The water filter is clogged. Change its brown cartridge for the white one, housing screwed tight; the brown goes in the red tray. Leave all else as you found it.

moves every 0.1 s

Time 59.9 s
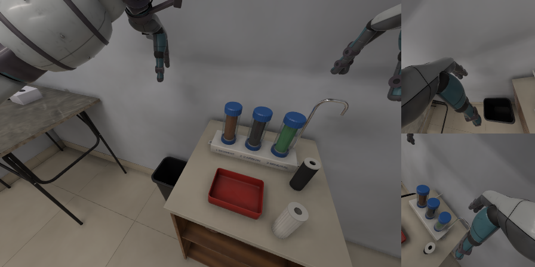C541 R591531335500600500495500600119t521486652i530630654m506630655e666498222 L467544390500600500506500400119t522514652i530370654m506370654e380539306

hold
B499502498
B498506494
B496511489
B493517483
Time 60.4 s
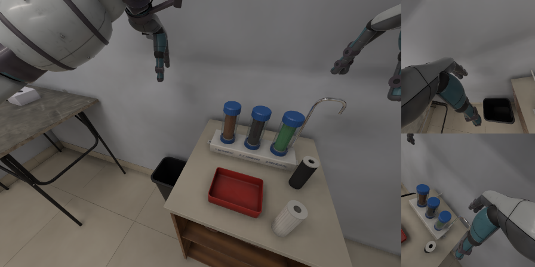C541 R591531335500600500495500600119t521486652i530630654m506630655e665498222 L467544390500600500505500400119t522514652i530370654m506370654e380539306

B491523477
B489528472
B488532468
B487535465
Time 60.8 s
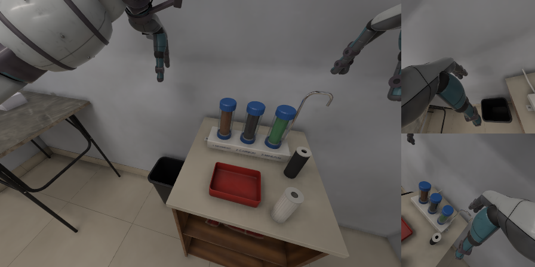C541 R591531335500600500495500600119t521486652i530630654m506630655e665498222 L467544390500600500506500400119t522514652i530370654m506370654e380539306

B487537463
B486539462
B486539461
B486539461
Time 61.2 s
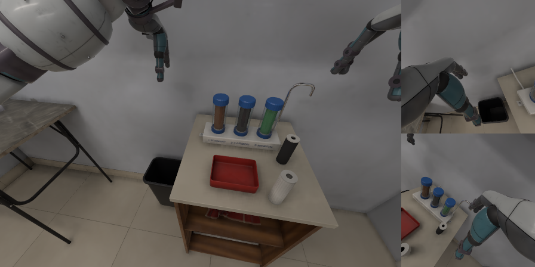C541 R591531335500600500495500600119t521486652i530630654m506630655e666498222 L467544390500600500505500400119t522514652i530370654m506370654e380539306

B486537463
B487534466
B488531469
B490527473
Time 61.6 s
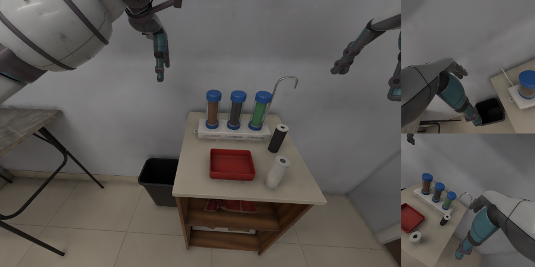C541 R591531335500600500495500600119t521486652i530630654m506630655e666498222 L467544390500600500506500400119t522514652i530370654m506370654e380539306

B492522478
B494516483
B496511489
hold
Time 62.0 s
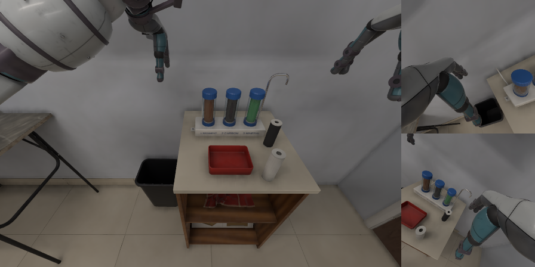C541 R591531335500600500495500600119t521486652i530630654m506630655e666498222 L467544390500600500506500400119t522514652i530370654m506370654e380539306

hold
hold
hold
hold
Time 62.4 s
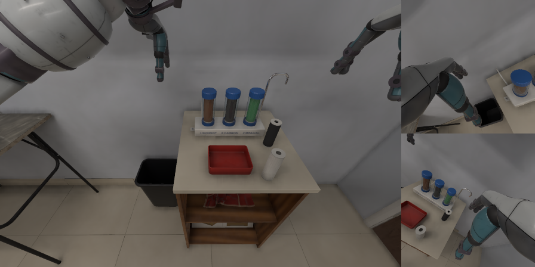C541 R591531335500600500495500600119t521486652i530630654m506630655e665498222 L467544390500600500505500400119t522514652i530370654m506370654e380539306

hold
hold
hold
hold
L505501500500504500500t500497501i500503501m500503500
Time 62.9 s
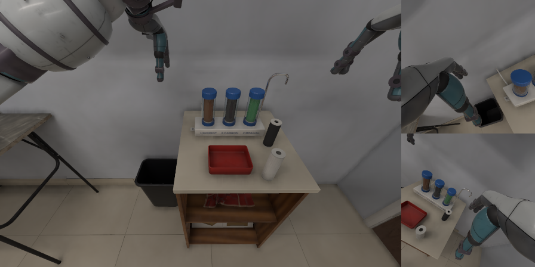C541 R591531335500600500495500600119t521486652i530630654m506630655e666498222 L467544390500600500505500400119t522514652i530370654m506370654e380539306

L509502500500509500500t500494501i500506501m500507500
L514503501500515500500t500491501i500509501m500510500
L518503501500521500500t500490500i500510500m500510500
L522503501500528500500t500490500i500510500m500510500
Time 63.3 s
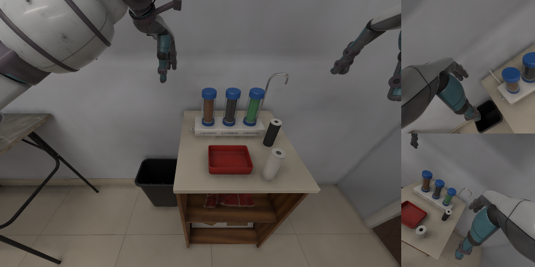C541 R591531335500600500495500600119t521486652i530630654m506630655e666498222 L472545391499600500486500401103t522504653i530381655m506380654e381541307

L523504501500534499500t499490500i500510500m500511500
L524505501499540499500i500510500m500511500e507509504
L525505501499543499500t500494500i500504500m500505500
L525503502500546499500t500495500i500503500m500503500
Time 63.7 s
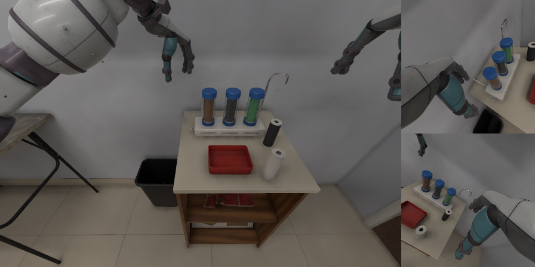C541 R591531335500600500495500600119t521486652i530630654m506630655e666498222 L482546391499600500437499422081t521494653i530392655m506392654e385544309

L525504502500547499500
L525505502499549499500t500489500i500507500m500504500
L526505501499549499500t501500500i500499500m500501500
L526504501499548499500t500501500i500499500
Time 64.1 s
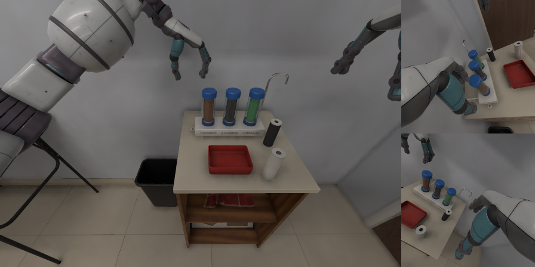C541 R591531335501600500495500600119t521486652i530630654m506630655e666497222 L492548391500600500402500479070t521486653i530396655m506395654e400547316

L526504501500547500500t500504500e555488521
L526505501500546500500e558482519
L526506501499544501500e557470515
L524509501499540501500e551462511
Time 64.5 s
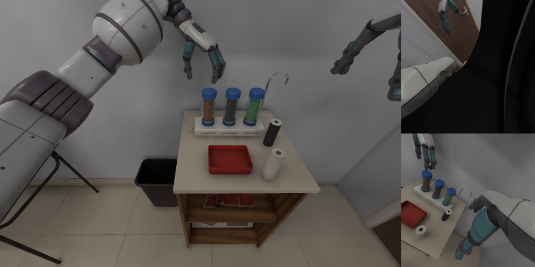C541 R591531335501600500495500600119t521486652i530630654m506630655e666497222 L503551391501600500410501543075t521490653i530394655m506394654e422540324

L521511501500535501500e545461507
L516516500500529501500e539472504
L511520500500523501500e531481502
L505522501500513501500e516490501
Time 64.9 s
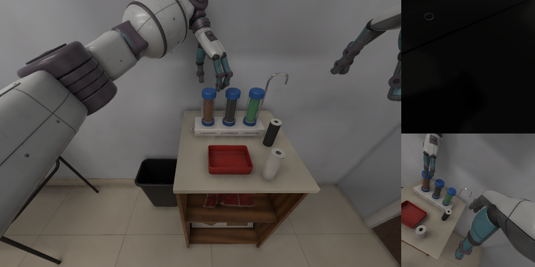C541 R591531335501600500495500600119t521486652i530630654m506630655e665497222 L510557392501600500436501577075t521490653i530394655m506394654e437529326

L501520501e502499500
L498516500
L499514499500500500500
L500510500
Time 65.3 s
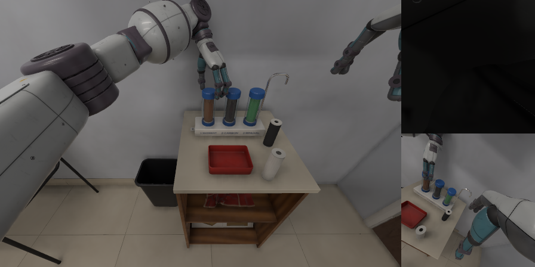C541 R591531335500600500495500600119t521486652i530630654m506630655e666498222 L510564392500600500439500579075t521490653i530394655m506394654e438530326

L501508500
hold
hold
hold
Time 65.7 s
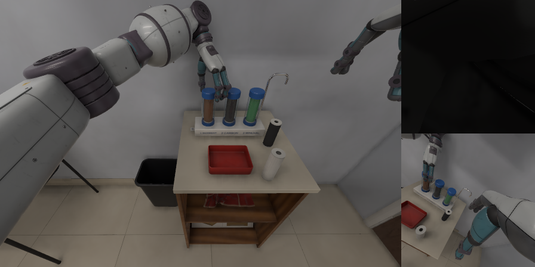C541 R591531335500600500495500600119t521486652i530630654m506630655e666498222 L510566392500600500439500579075t521490653i530394655m506394654e437531326

hold
Lt500498500m500502500
Lt500495500i500504500m500505500
Lt500491500i500508500m500508500
Lt500489500i500510500m500510500
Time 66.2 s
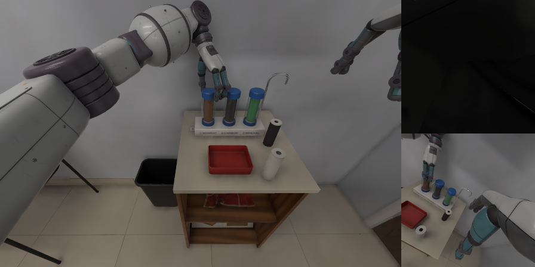C541 R591531335500600500495500600119t521486652i530630654m506630655e666498222 L510566392500600500439500579064t522484653i530400655m506400654e437531326

Lt500489500i500511500m500511500
Lt500503500i500511500m500511500
Li500506500m500505500
Lt500500499i500502500m500499500
